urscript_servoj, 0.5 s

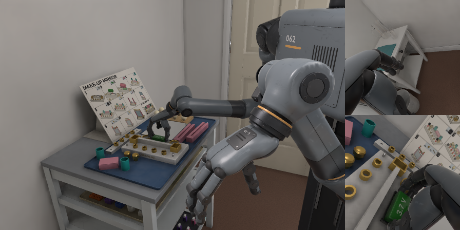R joints -18 13 8 114 -5 -66 39, 427 -452 833, 4 1 -100, 75 -67 3, 52, tips 17 12 124, 27 81 125, 6 81 124, -14 43 56. L joints 5 0 -12 140 -7 -108 9, 452 204 1043, 0 0 -100, -100 0 0, 96, tips 17 13 122, 29 -106 123, 6 -107 125, -18 -107 121. Torso joints 712. Camera 627 522 1346, -24 -89 -38, -96 28 -4
servoj([-0.3145, 0.2330, 0.1411, 1.9938, -0.0925, -1.1505, 0.6737]) # right
rq_move(117) # right
set_thumb([0.017, 0.012, 0.124]) # right
set_index([0.027, 0.081, 0.125]) # right
set_middle([0.006, 0.081, 0.124]) # right
set_ring([-0.014, 0.043, 0.056]) # right
servoj([0.0927, 0.0082, -0.2095, 2.4403, -0.1255, -1.8924, 0.1657]) # left
rq_move(0) # left
set_thumb([0.017, 0.013, 0.122]) # left
set_index([0.029, -0.106, 0.123]) # left
set_middle([0.006, -0.107, 0.125]) # left
set_ring([-0.018, -0.107, 0.121]) # left
set_torso([0.712])

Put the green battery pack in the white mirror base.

servoj([-0.3207, 0.2315, 0.1405, 2.0001, -0.0964, -1.1479, 0.6738]) # right
rq_move(107) # right
set_thumb([0.017, 0.011, 0.124]) # right
set_index([0.027, 0.083, 0.125]) # right
set_middle([0.006, 0.083, 0.124]) # right
set_ring([-0.013, 0.043, 0.056]) # right
servoj([0.0919, 0.0082, -0.2094, 2.4424, -0.1254, -1.8933, 0.1653]) # left
